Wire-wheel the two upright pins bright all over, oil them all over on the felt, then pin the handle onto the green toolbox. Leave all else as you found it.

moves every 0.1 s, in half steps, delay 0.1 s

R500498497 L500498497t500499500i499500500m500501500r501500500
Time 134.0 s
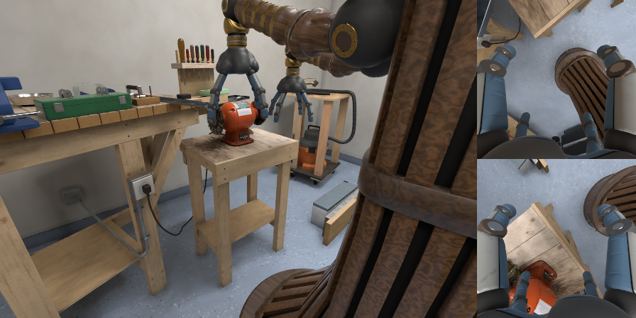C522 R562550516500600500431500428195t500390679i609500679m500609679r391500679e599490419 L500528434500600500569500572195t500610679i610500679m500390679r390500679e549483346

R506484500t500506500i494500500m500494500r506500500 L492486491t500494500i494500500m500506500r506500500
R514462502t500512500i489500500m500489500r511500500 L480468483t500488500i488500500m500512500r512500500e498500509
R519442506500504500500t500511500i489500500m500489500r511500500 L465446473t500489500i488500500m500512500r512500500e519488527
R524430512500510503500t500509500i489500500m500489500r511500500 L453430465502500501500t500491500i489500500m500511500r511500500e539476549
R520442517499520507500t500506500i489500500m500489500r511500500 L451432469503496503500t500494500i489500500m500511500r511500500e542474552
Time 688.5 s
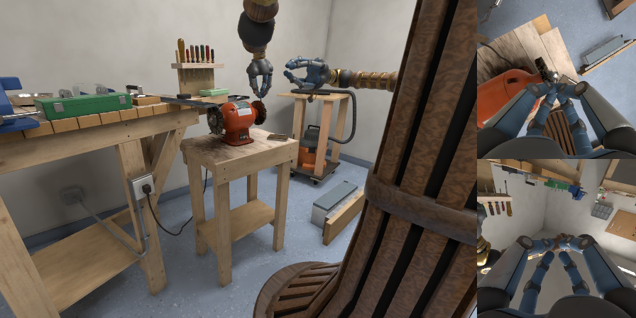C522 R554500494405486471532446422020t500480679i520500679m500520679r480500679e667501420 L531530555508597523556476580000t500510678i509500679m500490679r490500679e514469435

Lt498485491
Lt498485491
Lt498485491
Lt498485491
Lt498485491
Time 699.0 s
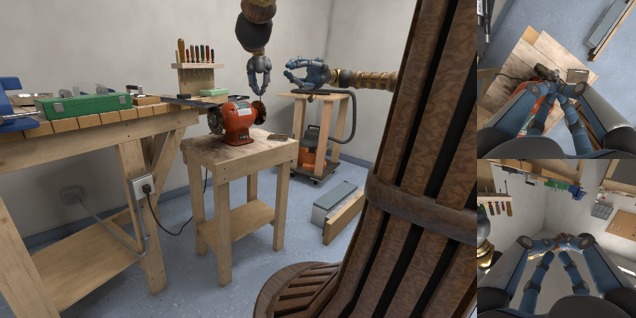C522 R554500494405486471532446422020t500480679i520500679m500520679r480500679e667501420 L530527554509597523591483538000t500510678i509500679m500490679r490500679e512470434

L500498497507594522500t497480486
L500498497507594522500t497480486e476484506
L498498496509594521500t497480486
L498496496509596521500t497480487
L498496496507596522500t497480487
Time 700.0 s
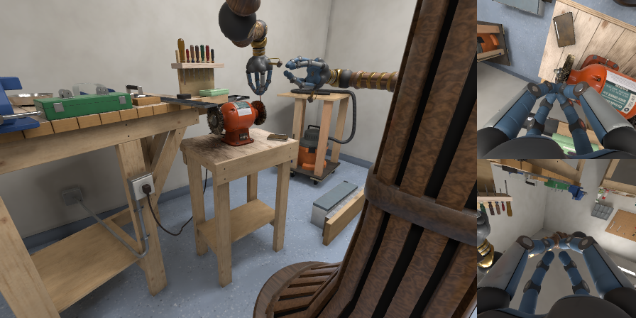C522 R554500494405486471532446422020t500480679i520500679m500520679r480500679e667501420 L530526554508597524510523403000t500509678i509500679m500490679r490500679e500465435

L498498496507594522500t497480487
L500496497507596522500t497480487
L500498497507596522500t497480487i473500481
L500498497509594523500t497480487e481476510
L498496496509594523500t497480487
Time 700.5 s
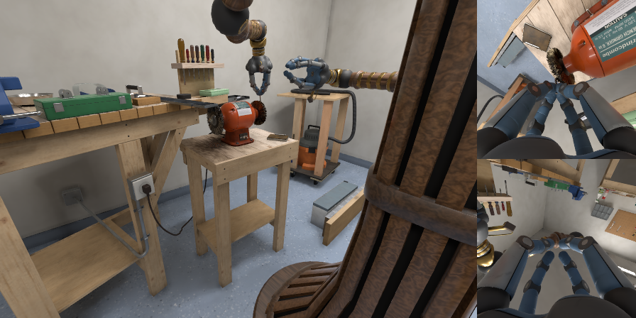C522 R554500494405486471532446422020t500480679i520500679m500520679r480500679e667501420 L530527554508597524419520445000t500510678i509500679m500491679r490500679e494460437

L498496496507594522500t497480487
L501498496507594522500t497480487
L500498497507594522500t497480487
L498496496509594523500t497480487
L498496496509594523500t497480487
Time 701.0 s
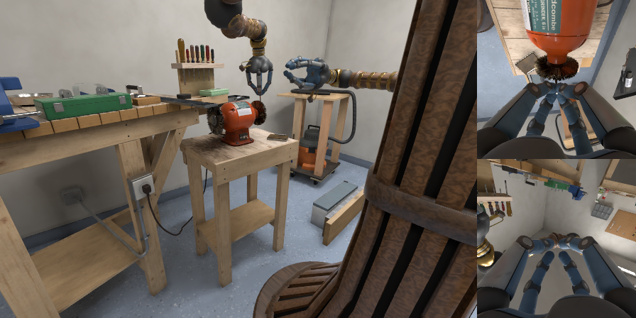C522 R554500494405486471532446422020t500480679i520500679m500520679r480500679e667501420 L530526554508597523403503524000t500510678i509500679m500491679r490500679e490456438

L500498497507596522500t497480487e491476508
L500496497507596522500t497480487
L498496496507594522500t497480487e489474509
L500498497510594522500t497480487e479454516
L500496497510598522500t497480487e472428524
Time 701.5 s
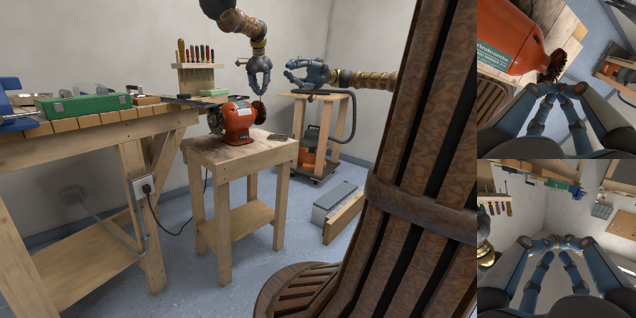C522 R554500494405486471532446422020t500480679i520500679m500520679r480500679e667501420 L530527554509597524471480593000t500510678i509500679m500491679r490500679e485447441

L497494495510576513500t497480487e469428518
L491488492511528493500t497480487e456466494
L492486491510498482500t497480487e456500478
Lt497480487
L501496496501496496500t497484490i479500487m500523485r521500487
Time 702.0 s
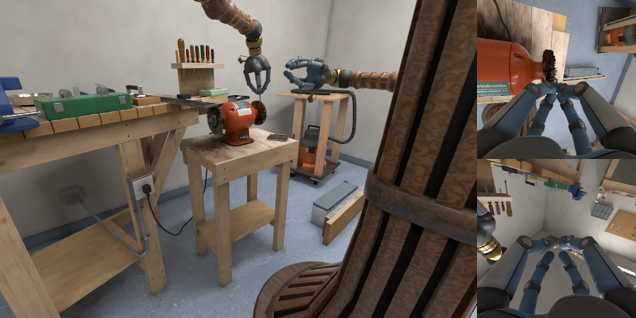C522 R554500494405486471532446422020t500480679i520500679m500520679r480500679e667501420 L529525553516594528500471596000t500510678i509500679m500491679r490500679e475439440

Lt497485491i481500488m501522486r519500488
Lt497485491
Lt497485491
L494496492504496493500t497485491
L486494486508488481500t497485491
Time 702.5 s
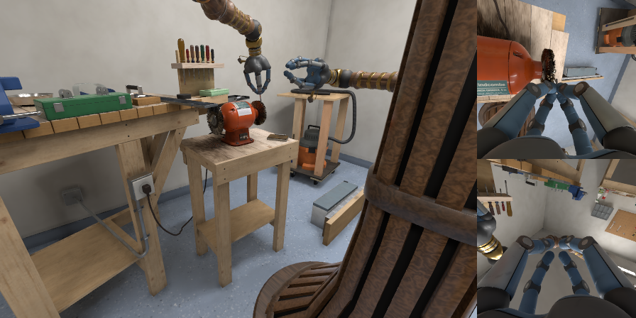C522 R554500494405486471532446422020t500480679i520500679m500520679r480500679e667501420 L529525553518594530497470595000t500510679i509500679m500490679r490500679e473440438

L482494484511484472500t497484490i479500487m500523485r521500487
L483496483509484471500t497484490
L483502483509484471500t497482488i476500484m500526482r523500484
L482508484507484470500t497484490i479500486m500523485r521500487
L486510488497468466500t497484490
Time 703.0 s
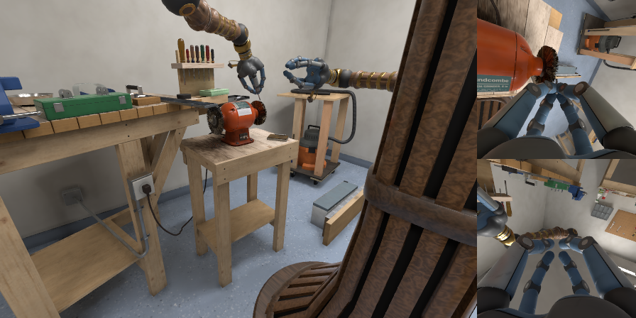C522 R554500493405486471532446422020t500480679i520500679m500520679r480500679e667501420 L525524550535585540475467591000t500510678i509500679m500490679r490500679e463450426

L494502495480442462500t497485491i481500488m500522486r519500488e503530481
L500498497466426460500t497484490i478501486m500524484r522500486e510516495
L500498497461422459500t497482488i476501483m500527481r524500483
L501500496461422459500t497479486i472500480m500530478r527500480
L501498496463422458500t497479486e515518497
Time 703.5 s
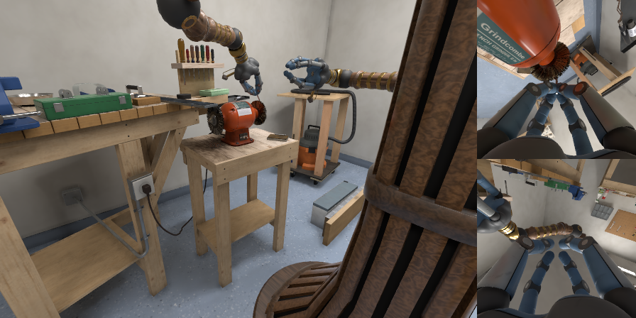C522 R554500494405486471532446422020t500480679i520500679m500520679r480500679e667501420 L524526549539581543417512554000t500510678i509500679m500491679r490500678e464460419

L500496497464422459500t497480486r527500481
L500498497463422460500t497480486
L501498496461422459500t497480487
L500498497463422458500t497480487e516516500
L500498497464422459500t497480487
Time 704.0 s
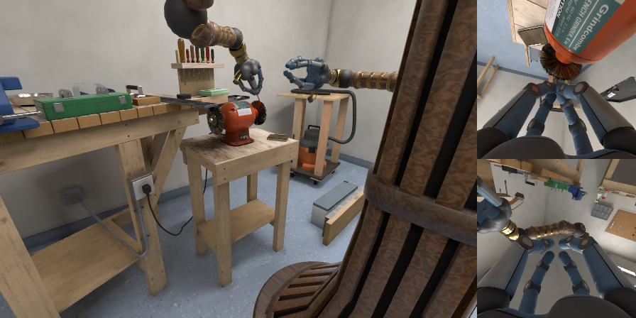C522 R554500494405486471532446422020t500480679i520500679m500520679r480500679e667501420 L524525549539581543415550482000t500509678i509500679m500491679r490500678e467465418

L500498497463422460500t497480487
L501498496461422459500t497480487
L500498497463422458500t497480487e520516501
L500500497464422459500t497480486
L500498497464422459500t497480486
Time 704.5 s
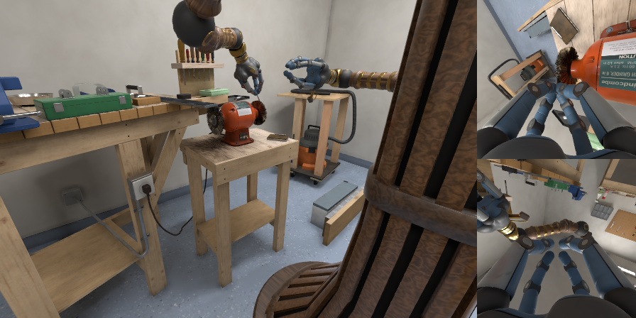C522 R554500494405486471532446422020t500480679i520500679m500520679r480500679e667501420 L524525549539581543478554418000t500509678i509500679m500491679r490500678e472470417

L501498496463422458500t497480487
L500498497461422459500t497480487e520510504
L500498497461422459500t497480487m501530479
L500498497464422459500t497480487
L500500497463420458500t497480487
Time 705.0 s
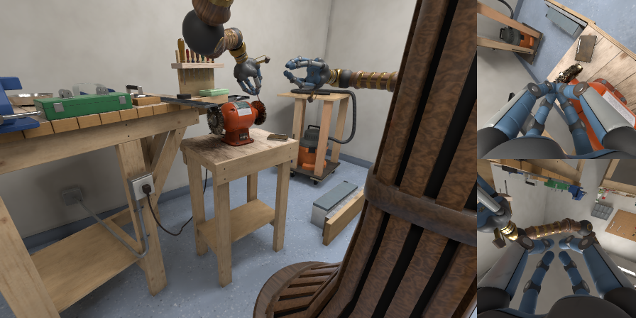C522 R554500494405486471532446422020t500480679i520500679m500520679r480500679e667501420 L524525549540581543559513420000t500509678i509500679m500491679r490500678e478475416

L500496497461418456500t497480487e521510503
L501498496460418458500t497480486
L500498497461418459500t497480486
L501498498463420458500t497480486
L500498497463420458500t497480487e520508501
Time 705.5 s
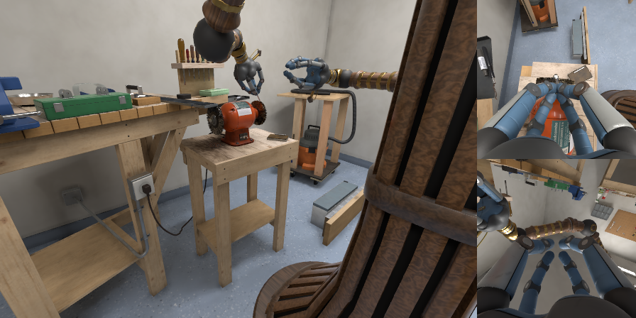C522 R554500494405486471532446422020t500480679i520500679m500520679r480500679e667501420 L524526549540581543591461490000t500509678i509500679m500490679r490500678e485479416

L500498497463422460500t497480487
L500498497463422460500t497480487
L501498496464428462500t497480486m500530478
L498492496480456478500t497480486
L498490493495484493500t497480486
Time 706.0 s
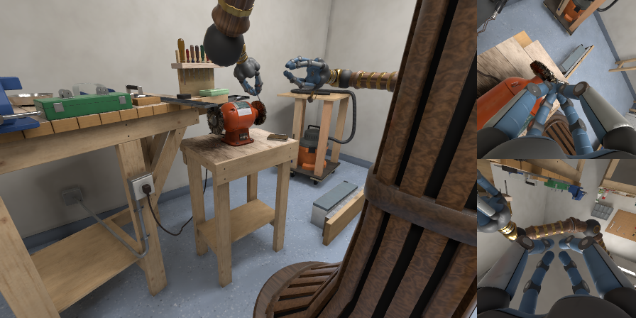C522 R554500494405486471532446422020t500480679i520500679m500520679r480500679e667501420 L524525549540581543551442563000t500509678i509500679m500490679r490500678e492482415

L498490493t497482488i476501483m500527481r523500484
L498490496500500500500t497486491i481501487m501522485r519500488
L498492496t497486491
Lt497485491
Lt497485491m500522486
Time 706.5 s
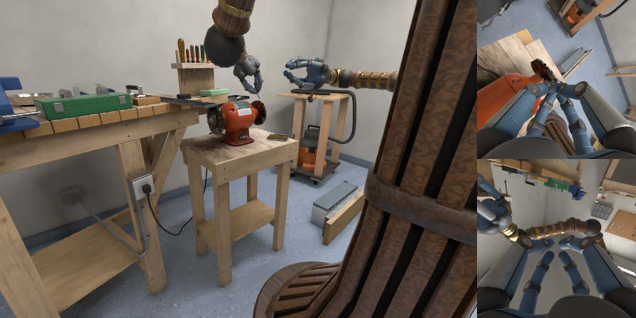C522 R554500494405486471532446422020t500480679i520500679m500520679r480500679e667501420 L524523548539581543550442564000t500510678i510500679m500490679r490500678e492483415

Lt497485491
Lt497485491
Lt497485491
Lt497485491
Lt497485491i480500488
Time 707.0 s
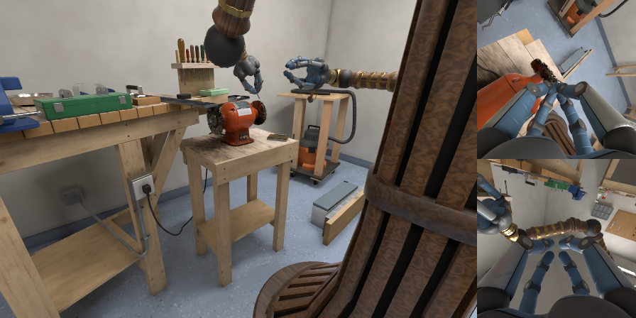C522 R554500494405486471532446422020t500480679i520500679m500520679r480500679e667501420 L524523548539581543550442564000t500510678i510500679m500490679r490500678e492483415

Lt497485491
Lt497485491
Lt497485490
Lt497485490
Lt497485490
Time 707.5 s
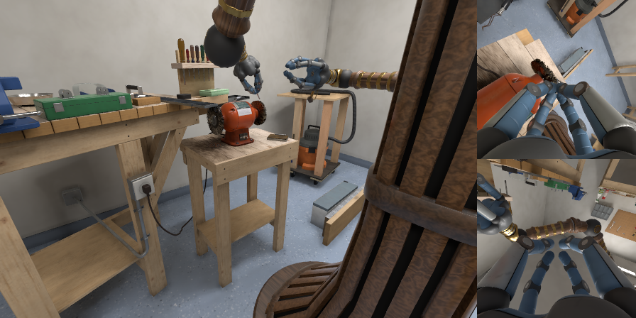C522 R554500494405486471532446422020t500480679i520500679m500520679r480500679e667501420 L524523548539581543550442564000t500510678i510500679m500490679r490500678e492483415

Lt497485491
Lt497485491
Lt497485491
Lt497485491i480500487
Lt497485491
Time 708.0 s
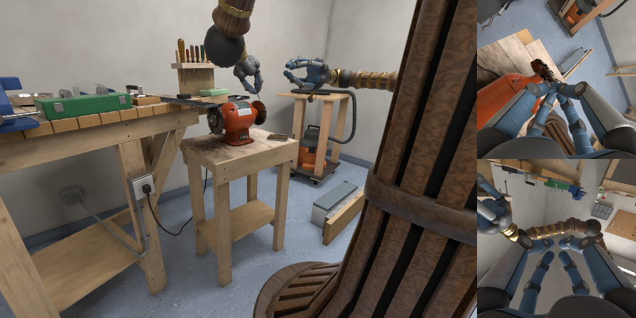C522 R554500494405486471532446422020t500480679i520500679m500520679r480500679e667501420 L524523548539581543550442564000t500510678i510500679m500490679r490500678e492483415

Lt497485491r518500489
Lt497485491
Lt497485490
Lt497485490
Lt497485490
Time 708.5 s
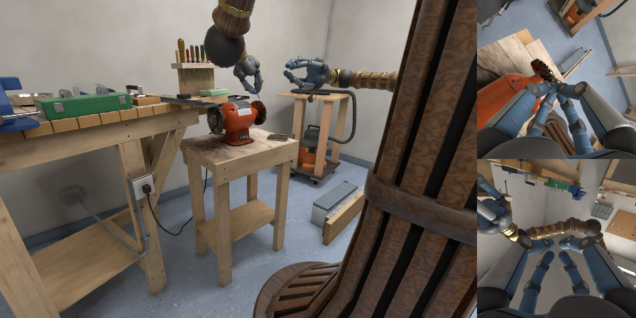C522 R554500494405486471532446422020t500480679i520500679m500520679r480500679e667501420 L524523548539581543550442564000t500510678i509500679m500490679r490500679e492483415

Lt497485491
Lt497485491
Lt497485491
Lt497485491
Lt497485491
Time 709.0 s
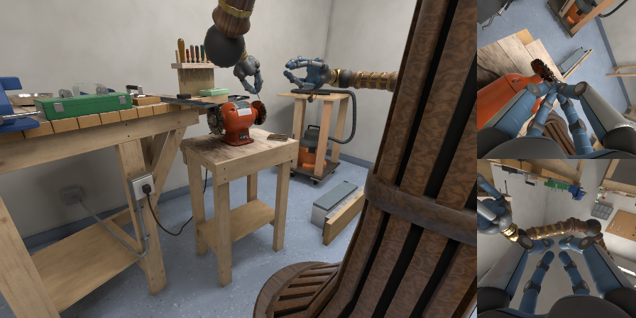C522 R554500494405486471532446422020t500480679i520500679m500520679r480500679e667501420 L524523548539581543550442564000t500510678i509500679m500490679r490500679e492483415

Lt497485491
Lt497485490
Lt497485490
Lt497485490
Lt497485491
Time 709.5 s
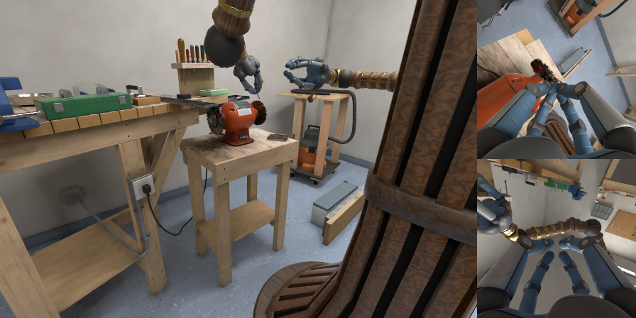C522 R554500494405486471532446422020t500480679i520500679m500520679r480500679e667501420 L524523548539581543550442564000t500510678i509500679m500490679r490500679e492483415

Lt497485491
Lt497485491
Lt497485491
Lt497485491
Lt497485491
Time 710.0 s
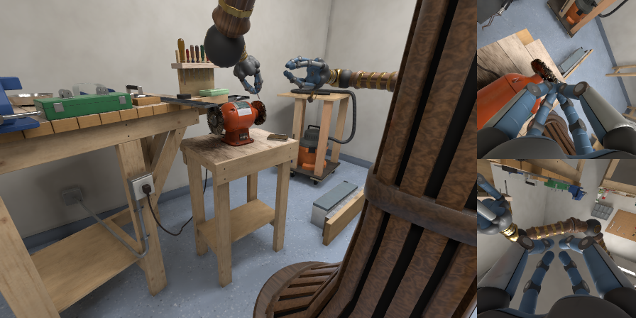C522 R554500494405486471532446422020t500480679i520500679m500520679r480500679e667501420 L524523548539581543550442564000t500510678i509500679m500490679r490500679e492483415

Lt497485491
Lt497485490
Lt497485490
Lt497485490
Lt497485491m500523485
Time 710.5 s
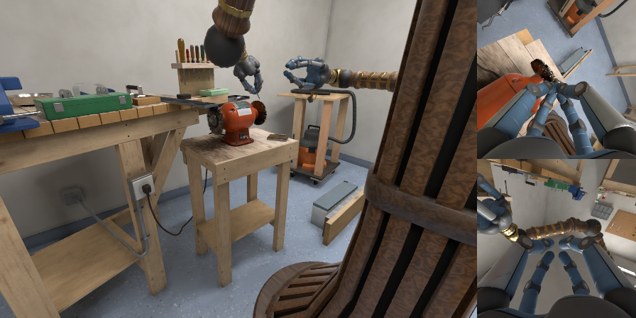C522 R554500494405486471532446422020t500480679i520500679m500520679r480500679e667501420 L524523548539581543550442564000t500510678i509500679m500490679r490500679e492483415

Lt497485491
Lt497485491
Lt497485491
Lt497485491
Lt497485491
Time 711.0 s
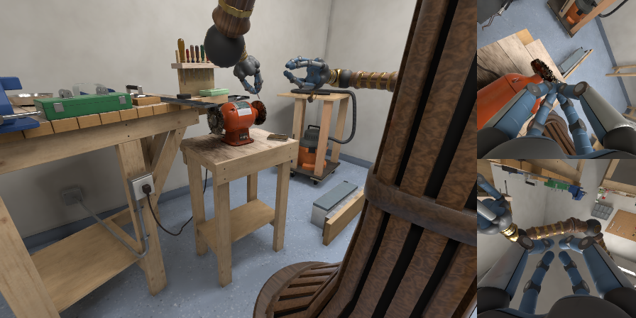C522 R554500494405486471532446422020t500480679i520500679m500520679r480500679e667501420 L524523548539581543550442564000t500510678i509500679m500490679r490500679e492483415

Lt497485491
Lt497485490
Lt497485490
Lt497485490
Lt497485491
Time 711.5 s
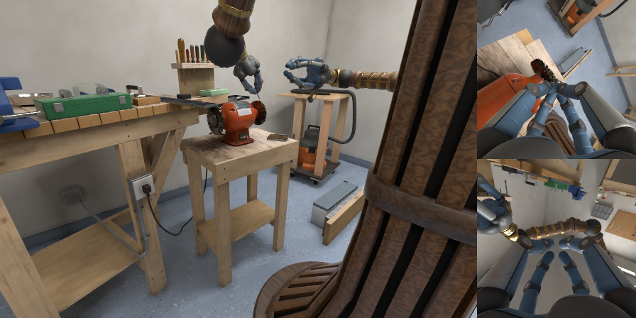C522 R554500494405486471532446422020t500480679i520500679m500520679r480500679e667501420 L524523548539581543550442564000t500510678i509500679m500490679r490500679e492483415

L498494496t497485491
L493480489t497485491r519500488
L486466473503506497500t497485491
L479460445512522495500t497485491e473520461
L472460421522536490500t497484490i479501486m500524484r520500487
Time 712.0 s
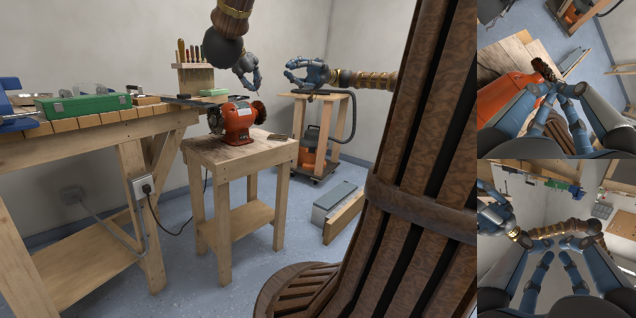C522 R554500494405486471532446422020t500480679i520500679m500520679r480500679e667501420 L522519545542580543552440561000t500510678i509500679m500490679r490500679e490484413

L467462406529544488500t497482489i476501484m500527482r523500485
R497498495 L466464401533548486500t497480487i473500481m500529479r525500483
R488498492494498498500 L468464399537548484500t497480486i472500480m500530478r527500482
R477496491487498494500 L469466400540546484500t497480486
R459492486480498493500e498502512 L469466400541544485500t497480486
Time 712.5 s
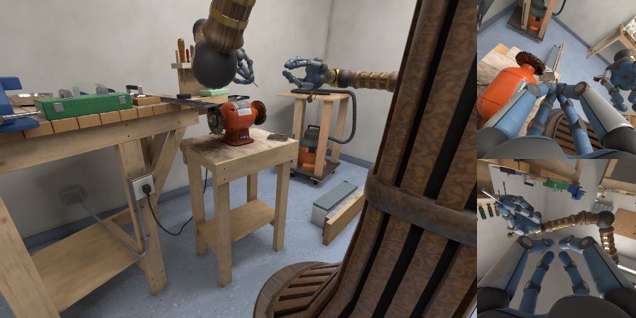C522 R552500493405486471532443424020t500480679i520500679m500520679r480500679e667501421 L514508519568560543560422515000t500509678i509500679m500490679r490500679e486495393

R447490482474496494500e495502515 L469466400544542485500t497480487
R442490479471496491500e490504515 L469466400545540484500t497480487
R442490479471496491500e488504514 L468466399548536483500t497480487
R443490480471496491500e487506515 L469466400550532482500t497480487
R447490482474496491500e487506515 L473466406548530481500t497480486
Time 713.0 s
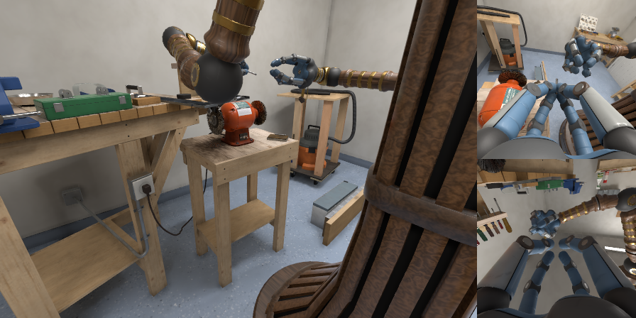C522 R537498488405486471529423443020t500480679i520500679m500520679r480500679e665502424 L506497492588532536545421459000t500509678i509500679m500490679r490500679e489502377

R460492485480498493500 L478474427539522486500t497480486
R473494488485500495500 L485484450526514491500t497480486
R490498494493500496500 L492490475514508493500t497480487
R500498497498500499500 L499496492t497480487
R501498498 Lt497483489i476501484m500526482r523500485
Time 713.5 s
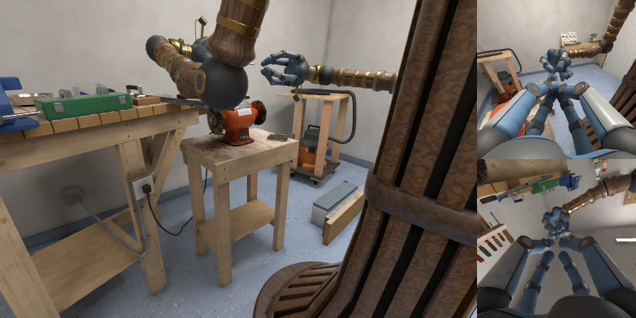C522 R529496486405486471526414456020t500480679i520500679m500520679r480500679e663503426 L502492477594514530531431434000t500509678i509500679m500490679r490500679e492504371

Lt497486491i481501487m500523485r519500488
L501500498500502500500t497486491
Lt497486491
L500498497t497485491
R501500496 Lt497485491i480500488
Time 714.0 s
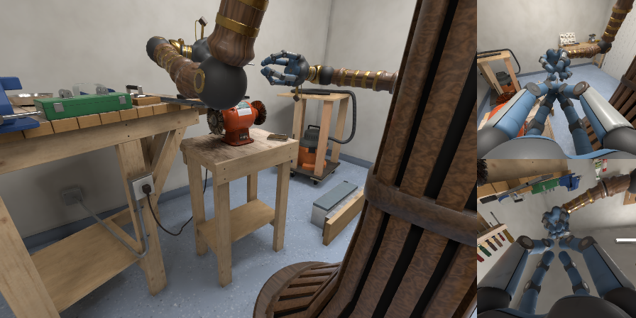C522 R529496486405486471526414456020t500480679i520500679m500520679r480500679e663503426 L502492477595514529530431434000t500510678i510500679m500490679r490500679e491504372

Lt497485491
Lt497485491
Lt497485491
Lt497485491i480500487
Lt497485491
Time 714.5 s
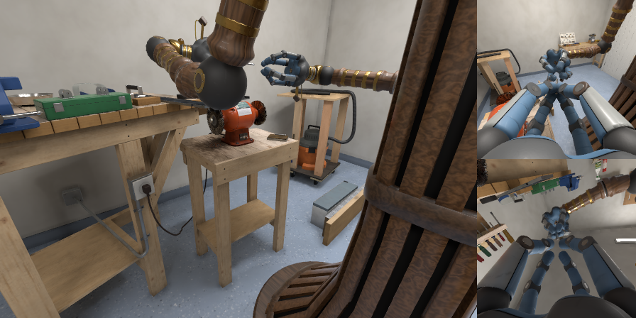C522 R529496486405486471526414456020t500480679i520500679m500520679r480500679e663503426 L502492477595514529530431434000t500510679i510500679m500490679r490500679e491504372

Lt497485490
Lt497485490
R500498497 Lt497485490
Lt497485491
Lt497485491
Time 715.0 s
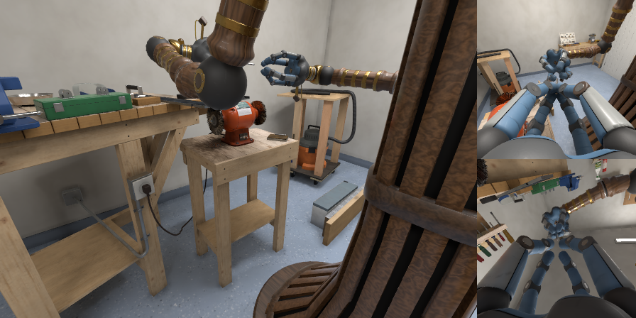C522 R529496486405486471526414456020t500480679i520500679m500520679r480500679e663503426 L502492477595514529530431434000t500510678i509500679m500490679r490500679e491504372

Lt497485491
Lt497485491
Lt497485491
Lt497485491
Lt497485491
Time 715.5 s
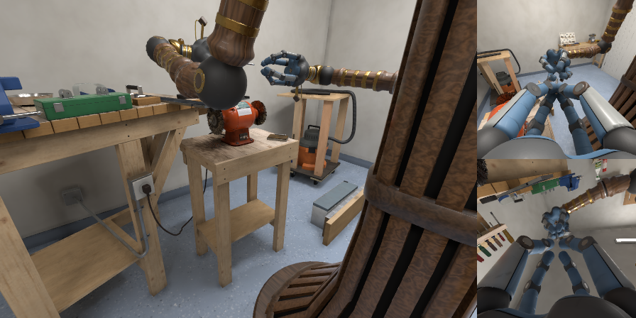C522 R529496486405486471526414456020t500480679i520500679m500520679r480500679e663503426 L502492477595514529530431434000t500510678i510500679m500490679r490500679e491504372

Lt497485490m500522485
Lt497485490
Lt497485491
Lt497485491
Lt497485491r519501488
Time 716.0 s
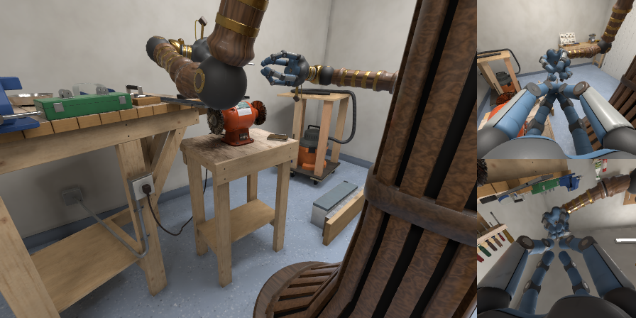C522 R529496486405486471526414456020t500480679i520500679m500520679r480500679e663503426 L502492477595514529530431434000t500510678i509500679m500490679r490500679e491504372

Lt497485491
Lt497485491
Lt497485491r519500488
Lt497485491
Lt497485491
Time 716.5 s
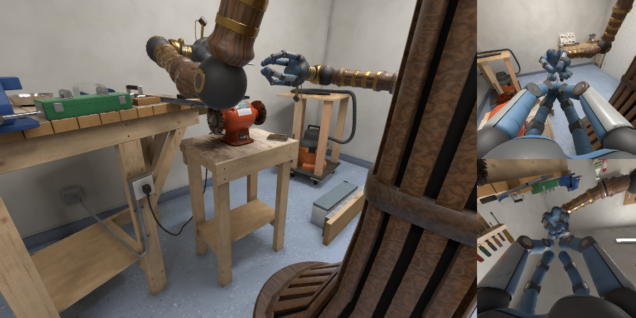C522 R529496486405486471526414456020t500480679i520500679m500520679r480500679e663503426 L502492477595514529530431434000t500510679i509500679m500490679r490500679e491504372

Lt497485491
Lt497485491
Lt497485491m500522486
Lt497485491
Lt497485490
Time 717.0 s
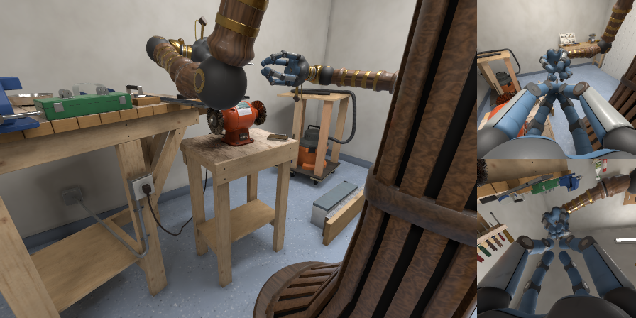C522 R529496486405486471526414456020t500480679i520500679m500520679r480500679e663503426 L502492477595514529530431434000t500510679i509500679m500490679r490500679e491504372

Lt497485490
Lt497485490
Lt497485491
Lt497485491
Lt497485491
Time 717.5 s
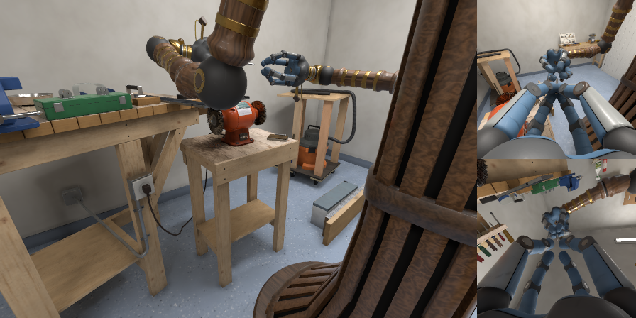C522 R529496486405486471526414456020t500480679i520500679m500520679r480500679e663503426 L502492477595514529530431434000t500510678i509500679m500490679r490500679e491504372

Lt497485491
Lt497485491
Lt497485491
Lt497485490
Lt497485490
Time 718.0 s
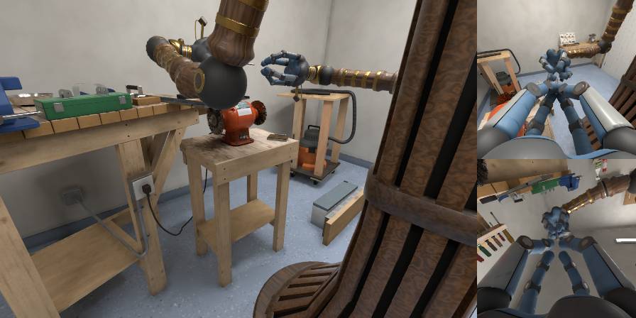C522 R529496486405486471526414456020t500480679i520500679m500520679r480500679e663503426 L502492477595514529530431434000t500510678i509500679m500490679r490500679e491504372

Lt497485490
Lt497485491
Lt497485491
Lt497485491
R495498496 Lt497485491
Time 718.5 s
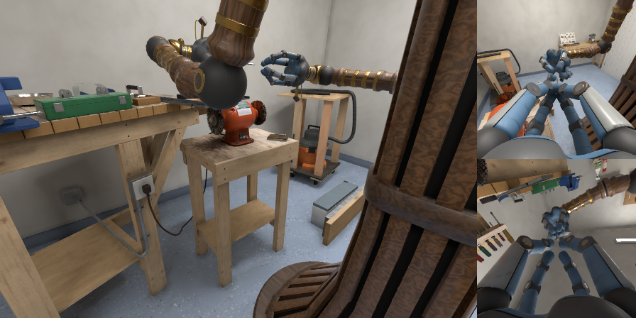C522 R529496486405486471526414456020t500480679i520500679m500520679r480500679e663503426 L502492477595514529530431434000t500510678i509500679m500490679r490500679e491504372

R488496492 Lt497485491
R476494488 Lt497485491
R465492486 Lt497485491
R463492485 Lt497485491
R468494486e487506510 Lt497485490
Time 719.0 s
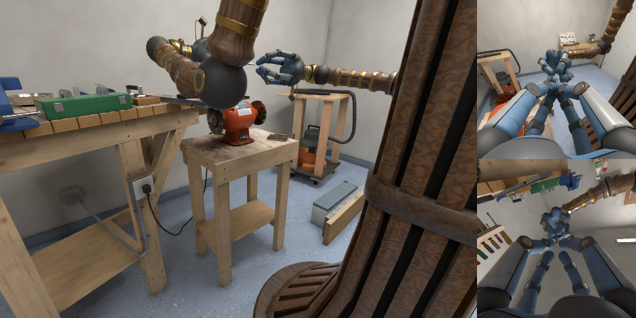C522 R523495484405486471526414456020t500480679i520500679m500520679r480500679e660504427 L502492477595514529530431434000t500510679i509500679m500490679r490500679e491504372

R476494488e491504511 Lt497485490
R481494492 Lt497485490
R487496494 Lt497485491
R491498495 Lt497485491
R495498496 Lt497485491
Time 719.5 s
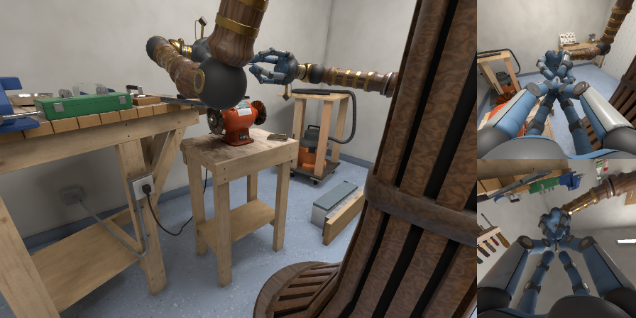C522 R517494482405486471526414456020t500480679i520500679m500520679r480500679e658505428 L502492477595514529530431434000t500510678i509500679m500490679r490500679e491504372

Lt497485491
Lt497485491
Lt497485491
Lt497485491
Lt497485491
